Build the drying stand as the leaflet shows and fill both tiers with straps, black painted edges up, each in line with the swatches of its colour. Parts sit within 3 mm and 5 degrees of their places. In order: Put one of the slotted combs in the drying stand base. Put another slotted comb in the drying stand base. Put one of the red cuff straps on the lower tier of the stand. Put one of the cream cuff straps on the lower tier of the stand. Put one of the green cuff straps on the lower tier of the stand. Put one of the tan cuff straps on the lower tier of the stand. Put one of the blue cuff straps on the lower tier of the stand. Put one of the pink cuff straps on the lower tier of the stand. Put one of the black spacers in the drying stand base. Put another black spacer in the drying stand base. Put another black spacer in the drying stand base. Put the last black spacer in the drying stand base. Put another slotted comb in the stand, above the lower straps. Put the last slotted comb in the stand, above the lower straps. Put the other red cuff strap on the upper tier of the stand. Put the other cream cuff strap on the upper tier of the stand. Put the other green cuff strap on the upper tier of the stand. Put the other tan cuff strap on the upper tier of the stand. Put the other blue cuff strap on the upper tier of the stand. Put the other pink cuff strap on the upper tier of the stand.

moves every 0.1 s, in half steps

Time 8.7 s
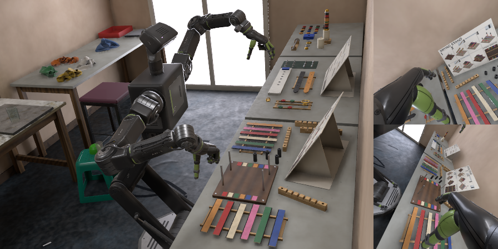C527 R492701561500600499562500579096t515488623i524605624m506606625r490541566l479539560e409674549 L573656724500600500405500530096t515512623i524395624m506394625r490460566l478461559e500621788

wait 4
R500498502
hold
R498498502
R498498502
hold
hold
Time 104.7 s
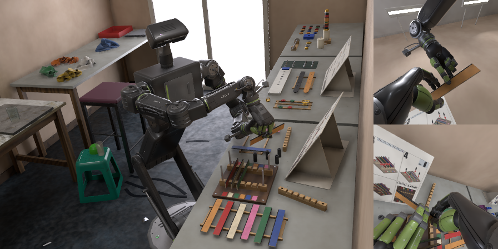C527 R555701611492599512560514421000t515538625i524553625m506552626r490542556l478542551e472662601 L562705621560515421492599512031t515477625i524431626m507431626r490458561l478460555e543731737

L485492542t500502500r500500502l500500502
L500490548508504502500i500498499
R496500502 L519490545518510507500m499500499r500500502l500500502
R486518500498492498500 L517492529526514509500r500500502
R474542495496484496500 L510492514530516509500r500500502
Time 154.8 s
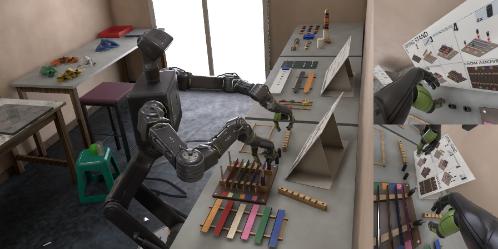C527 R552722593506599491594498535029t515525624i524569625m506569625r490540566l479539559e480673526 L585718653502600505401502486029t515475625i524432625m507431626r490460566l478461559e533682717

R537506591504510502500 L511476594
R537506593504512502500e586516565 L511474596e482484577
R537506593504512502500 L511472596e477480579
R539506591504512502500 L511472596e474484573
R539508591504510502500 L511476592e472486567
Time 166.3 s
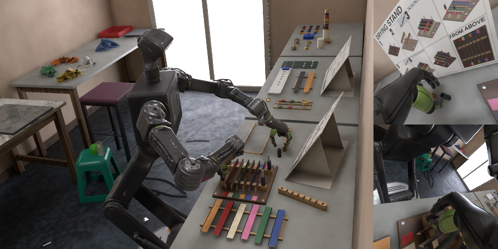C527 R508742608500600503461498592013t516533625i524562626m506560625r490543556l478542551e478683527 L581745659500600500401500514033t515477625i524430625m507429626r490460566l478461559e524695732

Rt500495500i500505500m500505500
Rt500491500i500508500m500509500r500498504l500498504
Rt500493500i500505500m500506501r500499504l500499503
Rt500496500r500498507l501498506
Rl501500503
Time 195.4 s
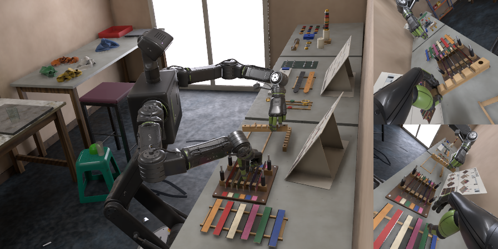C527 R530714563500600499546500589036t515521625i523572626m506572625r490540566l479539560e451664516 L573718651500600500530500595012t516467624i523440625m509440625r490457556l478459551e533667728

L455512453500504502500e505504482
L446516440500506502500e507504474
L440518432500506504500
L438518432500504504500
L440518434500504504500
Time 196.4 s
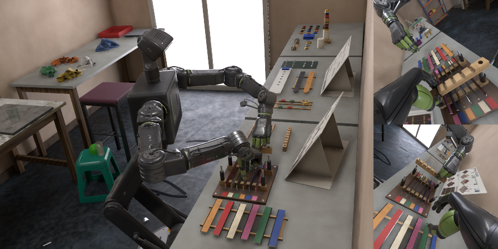C527 R530714562500600499546500589036t515521625i523572626m506572625r490540566l479539560e451664516 L550726623495600501537500593012t516467624i523440625m509440625r490457556l478459551e536671713

hold
hold
hold
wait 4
L498504502500502500500
L498512502
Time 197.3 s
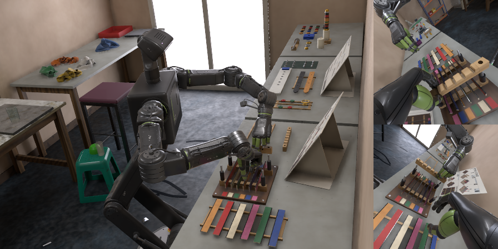C527 R530714562500600499546500589036t515521625i523572626m506572625r490540566l479539560e451664516 L550726624495600501538501593012t516467624i523440625m509440625r490457556l478459551e535672713

L498514500
L498512502e500502496
L498510502e500502496
L498510502e500502496
Le500502496
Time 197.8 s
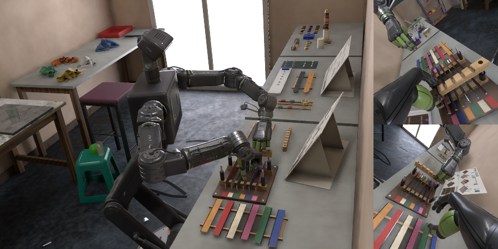C527 R530714562500600499546500589036t515521625i523572626m506572625r490540566l479539560e451664516 L550730623495600501538500592012t516467624i523440625m509440625r490457556l478459551e535673712

hold
hold
hold
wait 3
L498508502
L498518504
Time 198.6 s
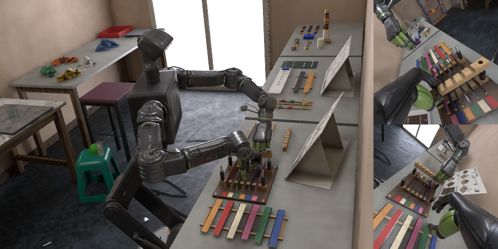C527 R530714562500600499546500589036t515521625i523572626m506572625r490540566l479539560e451664516 L550732623495600501538500592012t516467624i523440625m509440625r490457556l478459551e535673712

L498520504
L498514502
L498512502
L498510502t503472488i498514494m497516492
Lt501490497i500505498m498505498
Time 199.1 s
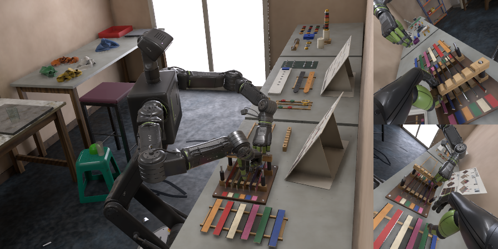C527 R530714562500600499546500589036t515521625i523572626m506572625r490540566l479539560e451664516 L550736624495600501538501592012t516467624i524440625m509440625r490457556l478459551e535676712

Lt500501500i500499500m500499500
L498496502t500503500i499497500m501497500
Lt500504500i500495500m501495500
Lt500508500i500491500m500491500r500501502l500501501
R498498500 L498492502t499506500i500493500m498493500r500502506l501502505
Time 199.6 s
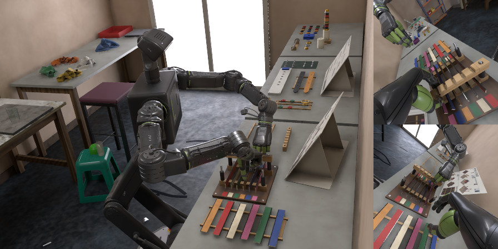C527 R530714562500600499546500589036t515521625i523572626m506572625r490540566l479539560e451664516 L550736624495600501538500592027t516475624i524432625m509432625r490458558l478459552e535676712

R497498482 L498474502t499503500r500501505l501501504
R493496462 L500454504t499502500i500498500m498497500
R491496456 L504436512500494500500r500500502l500500502
R493498462 L511432522500488500500t500501500r500500502e503458522
R495498480 L523460539500476500500r500500502l500500502
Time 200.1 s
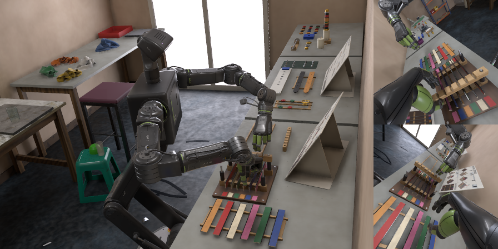C527 R529714553500600500547500589036t515521625i523572626m506572625r490540566l479539560e448664516 L552723626496600501532500595034t515477624i524429625m506428625r490459563l478460557e535670715

L532496551502468500500r500500502l500500502
L536518557502464500500
L538522557500464498500
L536522557500464498500r500501501l501500501
R498498500 L534520555500464498500
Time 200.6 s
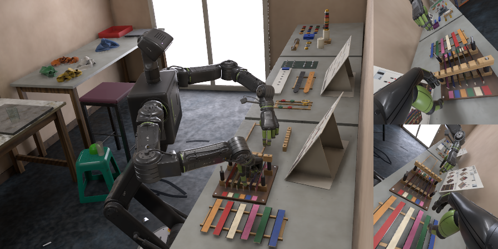C527 R529714553500600499546500589036t515521625i523572626m506572625r490540566l479539560e448664516 L562728641496600501499499600034t515477624i524429625m506428625r490459565l478460559e532669730

L534520555500464498500e485492544
L536520557500464498500
L536520555500464500500
L536520555500462500500
L538520555502462498500
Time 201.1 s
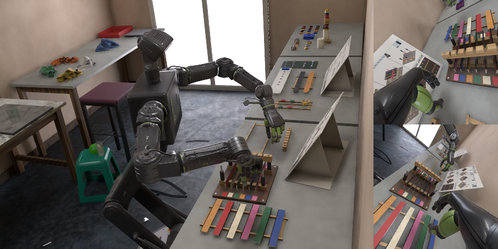C527 R529714553500600499546500589036t515521625i523572626m506572625r490540566l479539560e448664516 L572734656497600500465499594034t515477624i524429625m506428625r490460566l479460559e528668740

L536520557502464498500
L536520557500464498500
L536522557500464498500
L536520555500464498500e489496518
L536520555502464498500e492492514
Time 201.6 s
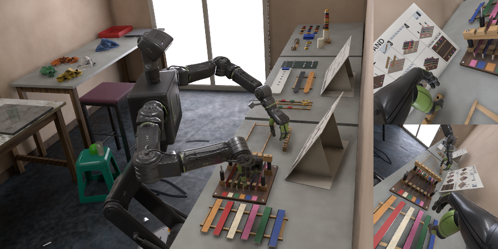C527 R529714553500600499546500589036t515521625i523572626m506572625r490540566l479539560e448664516 L582740671498600499436499577034t515477624i524429625m506428625r490460566l479460559e524668747

L536520555502464498500
L536520555500464498500
L536522557500464498500
L536520557502464498500
L534520553502464498500
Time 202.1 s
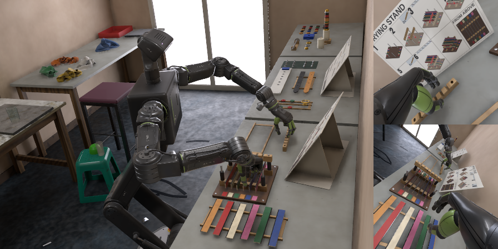C527 R529714553500600499546500589036t515521625i523572626m506572625r490540566l479539560e448664516 L592746686499600500414499551034t515477624i524429625m506428625r490460566l479460559e522669749

L532518549500466498500
L527514541500474498500
L517510529500482500500
L508504514500490500500
L502498504
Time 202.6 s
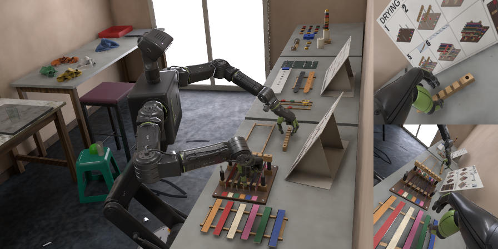C527 R529714553500600499546501589036t515521625i523572626m506572625r490540566l479539560e448664516 L597749693499600500406500535034t515477624i524429625m506428625r490460566l479460559e522672750

hold
hold
L498498502
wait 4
L498518500502500498500
L498536500t500495500i500506500m500505500
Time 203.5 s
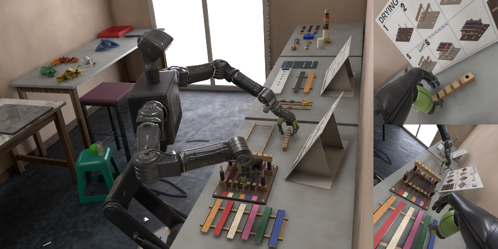C527 R529714553500600499546500589036t515521625i523572626m506572625r490540566l479539560e448664516 L597752693500600501406500535034t515477624i524429625m506428625r490460566l479460559e522673749

L496542500t500497500i500502500m500502500e506514486
L498534502t501485496i499507498m500507498r500500498l500500499e504512488
L498518502t500496500i500505500m500504500r500500501l500501500
L498506500i500503501r500500501
Lt500507502i500496501m500502501
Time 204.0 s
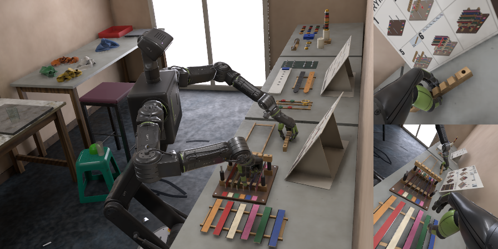C527 R529714553500600499546501589036t515521625i523572626m506572625r490540566l479539560e448664516 L597758693500600501406500535019t515470624i524436626m506435625r490460566l478461559e523676747

R498496502 Li500496500m500504501
Lt500499500i500500499m500502500
Lt501483495i499511497m500506497r500500498l501499499
Lt503469489i498518495m499511494r500500497l501500497
Lt504465484i497519494m499515492l501500497
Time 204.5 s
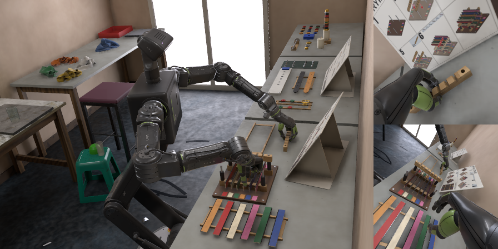C527 R529714553500600499546500589036t515521625i523572626m506572625r490540566l479539560e448664516 L597758693500600501406500535013t515466623i523439624m506439624r490460564l479461557e523676747

Lt504468485r500500497l501500497
Lt504468484i498519493m499516492r500500497
Lt504469485l500500498
Lt503471487i498518493m499515493r500500497l500500498
Lt503474489i497515494m500514494l500500498
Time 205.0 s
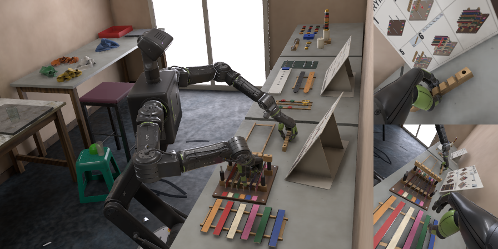C527 R529714553500600499546500589036t515521625i523572626m506572625r490540566l479539560e448664516 L597758693500600501406500535012t515466623i524439625m506439624r490460560l479461554e523676747

Lt503478491i497513495m500511495r500499497l500499498
Lt502481493i497511496m500509496l500499498
L498494502t502485495i498509497m499507497r500499498
L498476502t502486495r500499498l500499499
L498452500i499508497
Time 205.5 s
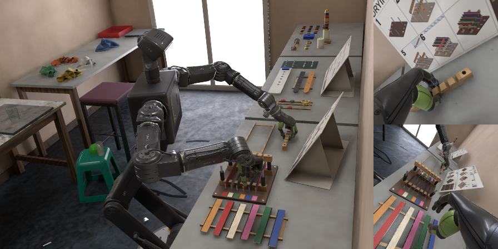C527 R529714553500600499546501589036t515521625i523572626m506572625r490540566l479539560e448664516 L597755693500600501406500535013t515467623i524439625m506439624r490459557l478459551e522675748

L496424498500502500500t502484495i499509497m500508497r500499499l500499499
L490408494500504500500t503480493i498511496m500510496r500498499
L475414473500514500500t503477491i498513495m500511495
L458432451500526500500e502464502
L448456434500534500500t503476491i498513496m499511495
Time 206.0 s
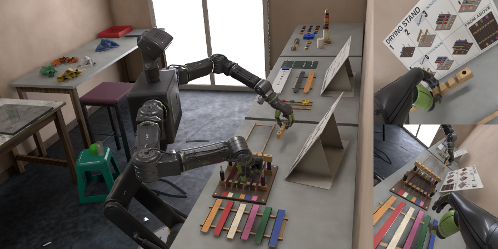C527 R529714553500600499546501589036t515521625i523572626m506572625r490540566l479539560e448663516 L591735686501600501412501547013t515467624i524440625m507439624r490457556l478459551e521666752

L446472430500536502500t503477491
L442484428500536502500
L442480426500538500500t503479492i498512496m499510496
L442482428500538500500t503481493i498511496m499509496
L442484428500536502500t502483494i498510496m499508497e519490473
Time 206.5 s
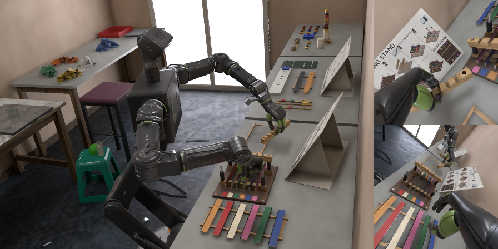C527 R529714553500600499546501589036t515521625i523572626m506572625r490540566l479539560e448663516 L577730665501600501433500574013t515467624i523440625m506439625r490457556l478459551e523663748

L442484428500536502500t502484495m499507497e521488469
L442484430500536500500i499509497e519494469
L444482430500536500500e521496465
L444484430500536502500e521496461
Re502500500 L442482428498538502500e521496455
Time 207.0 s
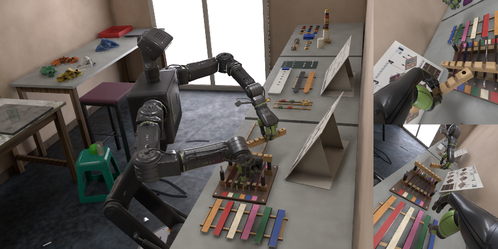C527 R529714553500600499546500589036t515521625i523572626m506572625r490540566l479539560e448663516 L562727646500600502462499592013t515467624i524440625m506439625r490457556l478459551e529661739

L442484430498538500500e520500453
L442482430500536500500e520500447
L442482430500536500500e520502441
Re502498498 L444482430500536500500e518502439
L444484430500536502500e518504435
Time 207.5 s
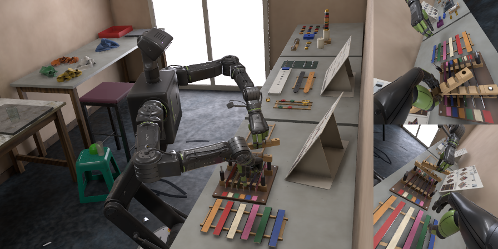C527 R529714553500600499546501589036t515521625i523572626m506572625r490540566l479539560e448663516 L547723626501600502495498600013t515467624i524440625m506439625r490457556l478459551e534661724

L442482430500536502500e514506432
L442482430498536500500e512506428
L442484430498536500500e508506424
L444486430500536500500
L448498436500532500500
